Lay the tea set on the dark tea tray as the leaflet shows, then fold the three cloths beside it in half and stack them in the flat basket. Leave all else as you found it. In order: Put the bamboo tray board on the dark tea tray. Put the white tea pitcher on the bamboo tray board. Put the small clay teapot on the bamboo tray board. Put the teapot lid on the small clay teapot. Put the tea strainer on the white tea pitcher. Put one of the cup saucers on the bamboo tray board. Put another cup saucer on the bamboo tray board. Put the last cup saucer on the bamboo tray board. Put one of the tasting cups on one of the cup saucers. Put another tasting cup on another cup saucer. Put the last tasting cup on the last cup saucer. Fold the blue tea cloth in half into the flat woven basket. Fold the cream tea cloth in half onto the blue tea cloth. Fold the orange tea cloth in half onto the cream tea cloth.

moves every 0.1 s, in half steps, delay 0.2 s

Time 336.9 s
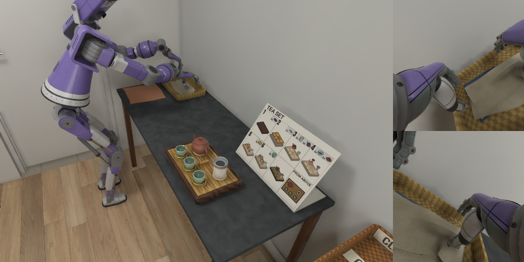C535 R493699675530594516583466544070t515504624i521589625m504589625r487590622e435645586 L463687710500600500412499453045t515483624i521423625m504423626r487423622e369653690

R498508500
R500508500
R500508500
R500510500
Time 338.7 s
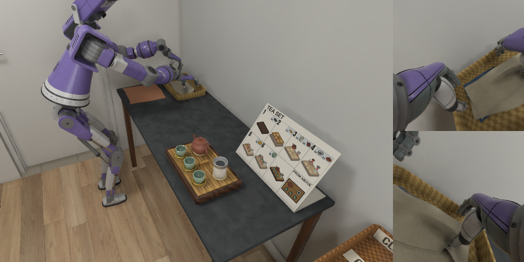C535 R492704675530594516583466544070t515505624i521589625m504589625r487590622e433647588 L463687710500600500412499453045t515483624i521423625m504423626r487423622e369653690

R489500497
R489502497
R488502495498498500500t500499500
R490500492
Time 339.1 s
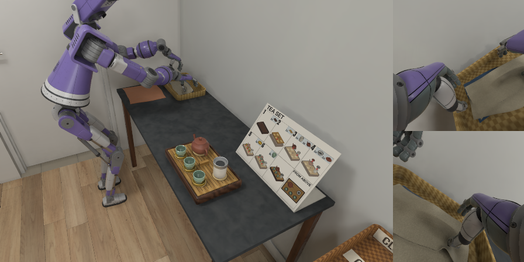C535 R490704674530594516583466544070t515505624i521589625m504589625r487590622e434648585 L463687710500600500412499453045t515483624i521423625m504423626r487423622e369653690

R488500495500500500500
R491500496
R493500498
R495502497
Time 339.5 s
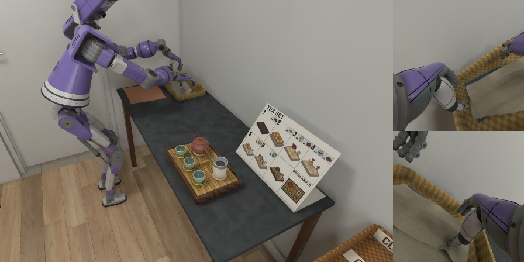C535 R488704673530594516583466545070t515504624i521589625m504589625r487590622e434649583 L463687710500600500412499453045t515483624i521423625m504423626r487423622e369653690

Rt499499500
hold
R500500500
hold
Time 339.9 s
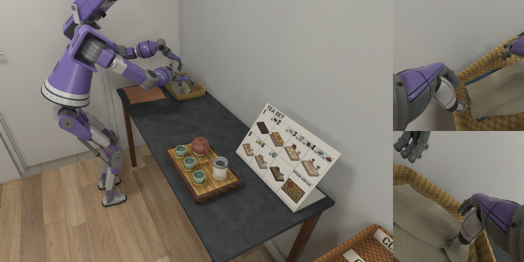C535 R486704673530594516583466545070t515505625i521589625m504589625r487590622e434650582 L463687710500600500412499453045t515483624i521423625m504423626r487423622e369653690

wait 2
R504500501
R507500504t500498499
R510500506
R510500506
R510500506
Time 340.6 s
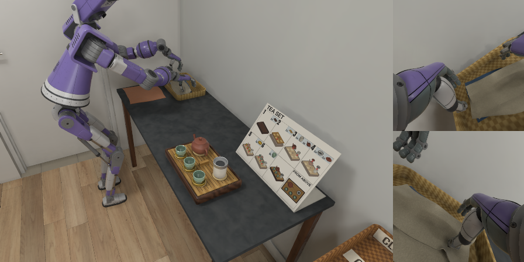C535 R487704673530594516583466545071t515503624i521589625m504589625r487590622e434649583 L463687710500600500412499453045t515483624i521423625m504423626r487423622e369653690

R510500506t500501501
R511500503t500502501
R509500504
R507502502
